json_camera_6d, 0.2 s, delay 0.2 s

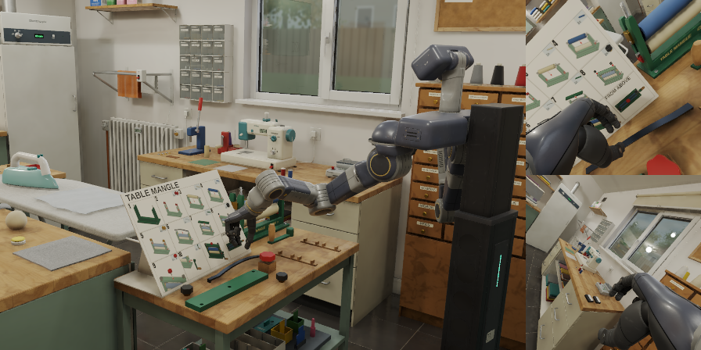R 604 -113 2213, -22 66 72, -26 -75 61, 56, tips 15 11 125, 23 82 126, 7 82 125, -10 40 66, -22 39 60. L -64 210 1613, -3 97 22, 78 16 -61, 23, tips 15 -28 124, 24 -66 125, 6 -66 125, -10 -40 66, -22 -39 60. Base. Camera 644, 3 -97 -22
{"right": {"position": [0.604, -0.113, 2.213], "rotation": [-0.941, 0.052, -0.334, -0.259, -0.746, 0.613], "gripper": 0.056, "thumb": [0.015, 0.011, 0.125], "index": [0.023, 0.082, 0.126], "middle": [0.007, 0.082, 0.125], "ring": [-0.010, 0.040, 0.066], "little": [-0.022, 0.039, 0.060]}, "left": {"position": [-0.064, 0.210, 1.613], "rotation": [0.630, -0.156, 0.760, 0.776, 0.160, -0.610], "gripper": 0.023, "thumb": [0.015, -0.028, 0.124], "index": [0.024, -0.066, 0.125], "middle": [0.006, -0.066, 0.125], "ring": [-0.010, -0.040, 0.066], "little": [-0.022, -0.039, 0.060]}, "base": [0.000, 0.000, 0.000]}

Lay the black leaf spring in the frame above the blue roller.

{"right": {"position": [0.604, -0.113, 2.213], "rotation": [-0.941, 0.052, -0.334, -0.259, -0.746, 0.614], "gripper": 0.056, "thumb": [0.015, 0.011, 0.125], "index": [0.023, 0.082, 0.126], "middle": [0.007, 0.082, 0.125], "ring": [-0.010, 0.040, 0.065], "little": [-0.021, 0.039, 0.059]}, "left": {"position": [-0.063, 0.242, 1.623], "rotation": [0.630, -0.157, 0.760, 0.776, 0.160, -0.610], "gripper": 0.023, "thumb": [0.016, -0.027, 0.125], "index": [0.024, -0.067, 0.125], "middle": [0.006, -0.066, 0.125], "ring": [-0.010, -0.040, 0.066], "little": [-0.021, -0.039, 0.059]}, "base": [0.000, 0.000, 0.000]}
